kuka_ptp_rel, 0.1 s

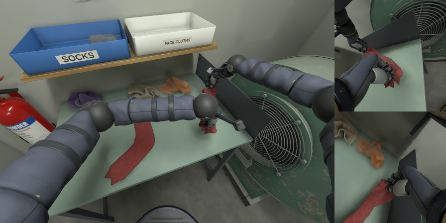R joints 86 36 -97 65 80 -45 19, 720 -231 926, 0 0 -100, 96 27 0, 0, tips 16 41 125, 23 53 126, 2 48 125, -12 47 122, -28 49 109. L joints 72 0 -84 94 41 -76 57, 466 -181 926, 0 0 -100, -79 61 0, 0, tips 15 -40 126, 22 -54 127, 4 -52 125, -12 -47 122, -27 -49 109. Torso joints 691. Base. Head 0 49. Camera 128 0 1400, 66 0 -75, 0 -100 0

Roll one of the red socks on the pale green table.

R: PTP_REL {A1 0.32, A2 0.01, A3 0.11, A4 0.38, A5 -0.13, A6 -0.43, A7 0.36}
L: PTP_REL {A1 0.19, A2 0.31, A3 0.26, A4 0.55, A5 0.26, A6 -0.36, A7 0.00}
